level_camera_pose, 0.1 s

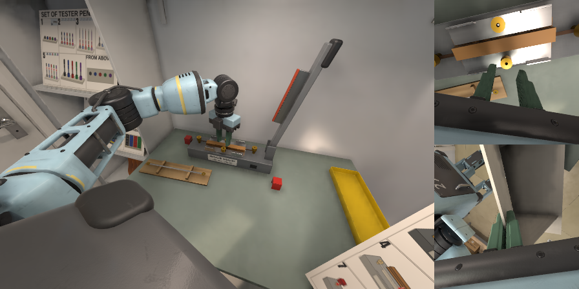R 398 202 -73, -47 87 -16, 82 50 28, 3. L 26 360 469, 1 100 0, 75 -1 -66, 33. Base. Head 37 39. Camera 484, 0 63 78, 100 0 0
R599551232453587484582550528003 L507590367501600500575499434033 B500500500 E500500

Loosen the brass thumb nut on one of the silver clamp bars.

R599550232453586483582550528000 L507594367501600500575499434033
